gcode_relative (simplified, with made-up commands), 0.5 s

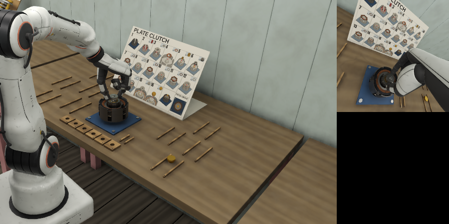R 488 180 117, 0 0 -100, 97 -23 0, 15, tips 21 41 177, 22 92 177, 9 62 104, -14 57 92, -30 55 83. Base. Camera -298 -812 802, 64 57 -51, 70 -71 7

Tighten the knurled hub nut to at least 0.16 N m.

G91 G1 X-0.5 Y0.3 Z-0.4 A0.4 B-0.2 C-53.0 S0.2
M100 (thumb) 0.5 4.7 -0.7
M100 (index) -0.4 -4.0 -1.0
M100 (middle) 0.2 0.1 -6.3
M100 (ring) 0.2 1.1 -5.3
M100 (little) -0.3 1.3 -5.2
